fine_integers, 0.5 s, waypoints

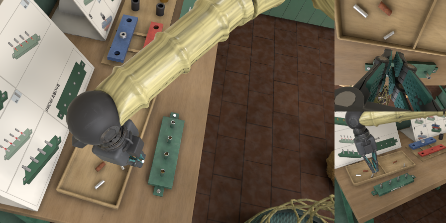R 709 196 85, -15 -22 -96, 21 -96 18, 7. Camera 556 418 755, 19 -47 -86, -86 -50 9
70864,19557,8531,29137,2854,-2608,666

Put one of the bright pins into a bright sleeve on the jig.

66373,18290,7317,28408,4748,-9438,0
